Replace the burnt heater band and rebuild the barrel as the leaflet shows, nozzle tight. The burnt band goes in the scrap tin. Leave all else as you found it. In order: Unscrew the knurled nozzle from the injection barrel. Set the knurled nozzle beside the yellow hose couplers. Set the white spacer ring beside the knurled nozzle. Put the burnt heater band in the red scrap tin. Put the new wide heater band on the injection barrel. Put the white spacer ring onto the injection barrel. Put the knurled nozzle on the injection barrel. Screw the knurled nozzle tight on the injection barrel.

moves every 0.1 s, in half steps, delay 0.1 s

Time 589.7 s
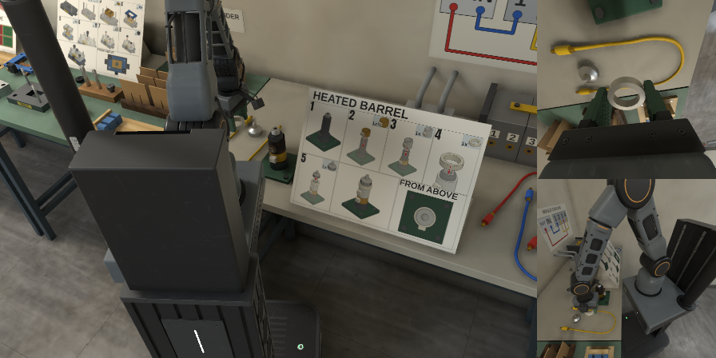C543 R450714530500600500451500413051e446590488

R501582498
R501560498
R502542501
R502530501500500500523
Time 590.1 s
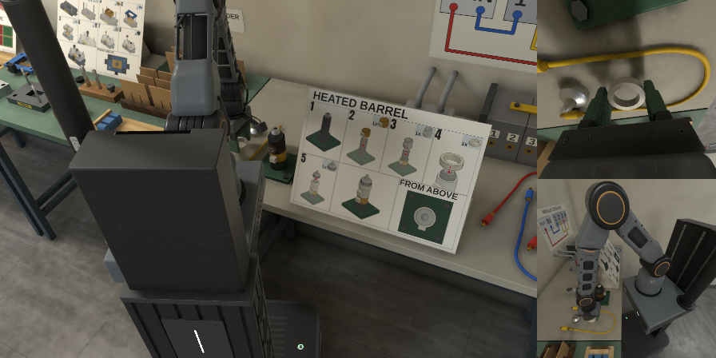C543 R450732530500600500451500413051e448601502

R500516500
hold
hold
hold
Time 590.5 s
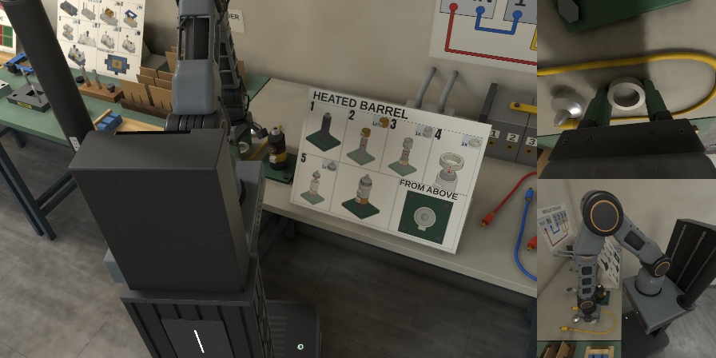C543 R450736530500600500451500413051e448605505

hold
hold
hold
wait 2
R500484500
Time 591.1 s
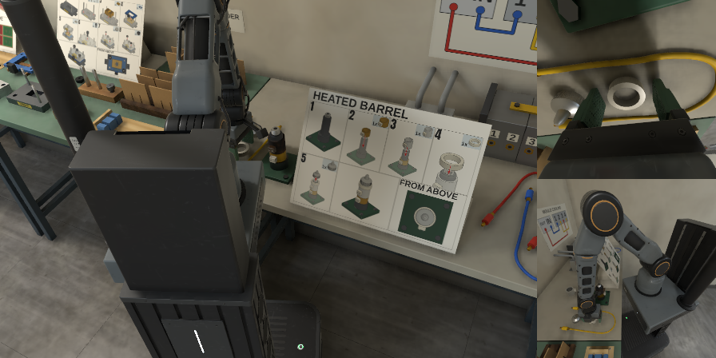C543 R450736530500600500451500413074e448605505

R500466500
R500438500
R501418498
R500402500
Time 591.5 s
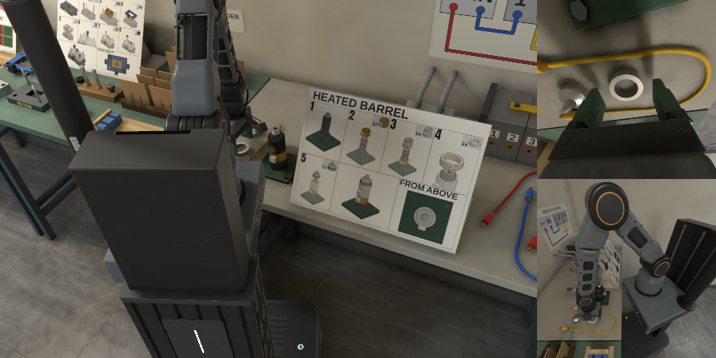C543 R450729530500600500451500413074e448599500

R500398497500498500500
R506396495500490500500
R517402487498474499494
R535420476498446499500
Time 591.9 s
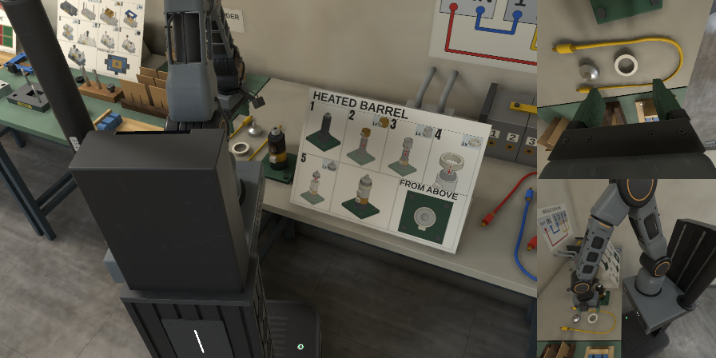C543 R451705529500600501456501410074e446584477

R550444465500422500500
R563470457500406500500
R567488455498400499500
R567498455498396499500
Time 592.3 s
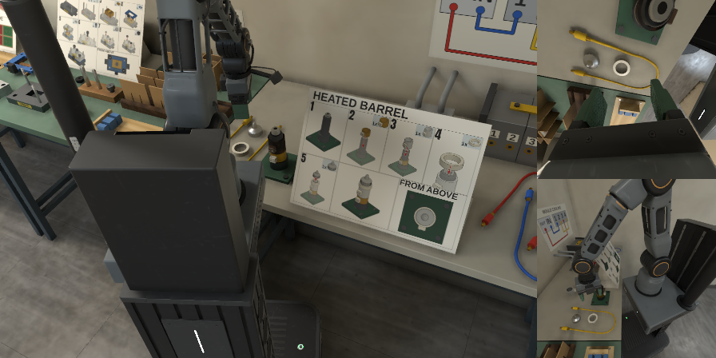C543 R460694522500600502503502400068e447581467

R564502455498398499500
R562510458500404497500
R554524463500416497500
R538548475498442499500
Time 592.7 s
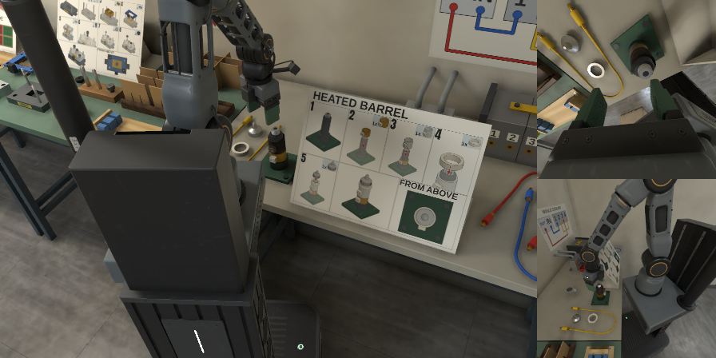C543 R473695513500600501569501428068e450580462

R521568488498466499500
R509574494
R502566497500496500500
R500550500
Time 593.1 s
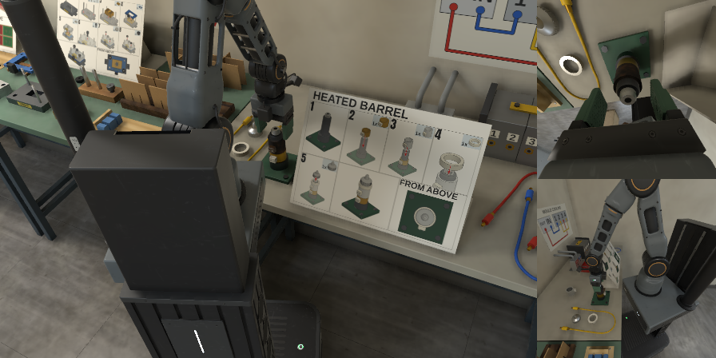C543 R479707509500600501587500451068e457584472

R502534501501500498464
R500518500
R498506499500500500500
hold
